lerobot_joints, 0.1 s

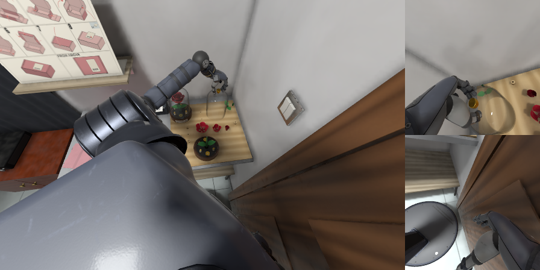R joints -46 6 -9 126 0 -68 3, 153 -164 808, -43 0 -90, 89 15 -43, 96, tips 15 -12 123, 21 106 124, 4 106 125, -13 107 122, -28 104 102. L joints 11 48 3 93 54 -69 -11, 535 451 1004, 0 1 -100, -98 19 1, 34, tips 15 -22 125, 23 -71 126, 6 -71 125, -10 -40 66, -21 -39 60. Torso joints 844. Base. Head 51 60. Camera 92 51 1538, 31 38 -87, 77 -63 0
{"right_j1.pos": -45.6, "right_j2.pos": 5.5, "right_j3.pos": -9.4, "right_j4.pos": 126.0, "right_j5.pos": 0.3, "right_j6.pos": -68.3, "right_j7.pos": 3.0, "right_grip.pos": 100, "right_thumb_x.pos": 14.9, "right_thumb_y.pos": -12.0, "right_thumb_z.pos": 123.1, "right_index_x.pos": 21.1, "right_index_y.pos": 105.7, "right_index_z.pos": 124.2, "right_middle_x.pos": 3.9, "right_middle_y.pos": 106.3, "right_middle_z.pos": 125.3, "right_ring_x.pos": -12.6, "right_ring_y.pos": 106.7, "right_ring_z.pos": 121.6, "right_little_x.pos": -28.2, "right_little_y.pos": 104.4, "right_little_z.pos": 102.2, "left_j1.pos": 11.4, "left_j2.pos": 47.7, "left_j3.pos": 2.9, "left_j4.pos": 92.9, "left_j5.pos": 54.2, "left_j6.pos": -69.3, "left_j7.pos": -11.0, "left_grip.pos": 35, "left_thumb_x.pos": 15.3, "left_thumb_y.pos": -22.3, "left_thumb_z.pos": 124.5, "left_index_x.pos": 23.3, "left_index_y.pos": -71.3, "left_index_z.pos": 125.7, "left_middle_x.pos": 6.4, "left_middle_y.pos": -71.1, "left_middle_z.pos": 125.1, "left_ring_x.pos": -9.8, "left_ring_y.pos": -40.4, "left_ring_z.pos": 66.3, "left_little_x.pos": -21.5, "left_little_y.pos": -38.8, "left_little_z.pos": 60.0, "t1.pos": 843.6, "forward.pos": 0.0, "left.pos": 0.0, "turn_left.pos": 0.0, "pan.pos": 50.7, "tilt.pos": 60.2}

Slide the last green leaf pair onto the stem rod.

{"right_j1.pos": -45.6, "right_j2.pos": 5.5, "right_j3.pos": -9.4, "right_j4.pos": 126.0, "right_j5.pos": 0.4, "right_j6.pos": -68.3, "right_j7.pos": 3.0, "right_grip.pos": 100, "right_thumb_x.pos": 14.9, "right_thumb_y.pos": -12.0, "right_thumb_z.pos": 123.1, "right_index_x.pos": 21.1, "right_index_y.pos": 105.6, "right_index_z.pos": 124.3, "right_middle_x.pos": 3.9, "right_middle_y.pos": 106.3, "right_middle_z.pos": 125.3, "right_ring_x.pos": -12.6, "right_ring_y.pos": 106.7, "right_ring_z.pos": 121.6, "right_little_x.pos": -28.2, "right_little_y.pos": 104.3, "right_little_z.pos": 102.2, "left_j1.pos": 11.3, "left_j2.pos": 47.6, "left_j3.pos": 2.8, "left_j4.pos": 93.0, "left_j5.pos": 54.1, "left_j6.pos": -69.2, "left_j7.pos": -10.9, "left_grip.pos": 34, "left_thumb_x.pos": 15.4, "left_thumb_y.pos": -24.7, "left_thumb_z.pos": 124.5, "left_index_x.pos": 23.3, "left_index_y.pos": -68.8, "left_index_z.pos": 125.7, "left_middle_x.pos": 6.3, "left_middle_y.pos": -69.1, "left_middle_z.pos": 125.0, "left_ring_x.pos": -9.8, "left_ring_y.pos": -40.4, "left_ring_z.pos": 66.6, "left_little_x.pos": -21.4, "left_little_y.pos": -39.1, "left_little_z.pos": 59.2, "t1.pos": 843.6, "forward.pos": 0.0, "left.pos": 0.0, "turn_left.pos": 0.0, "pan.pos": 50.6, "tilt.pos": 60.2}
